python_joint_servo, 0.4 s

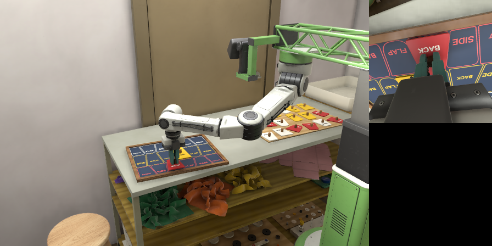R joints -119 76 83 73 -75 -92 -126, 432 557 39, 0 0 -100, 11 99 0, 12. Torso joints 365. Base. Camera -736 1030 762, 84 -38 -39, -42 -91 -3
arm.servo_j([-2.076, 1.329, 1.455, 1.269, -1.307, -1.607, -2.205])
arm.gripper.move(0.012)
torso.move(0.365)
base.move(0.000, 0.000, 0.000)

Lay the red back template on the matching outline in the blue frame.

arm.servo_j([-2.074, 1.314, 1.460, 1.260, -1.293, -1.593, -2.199])
arm.gripper.move(0.000)
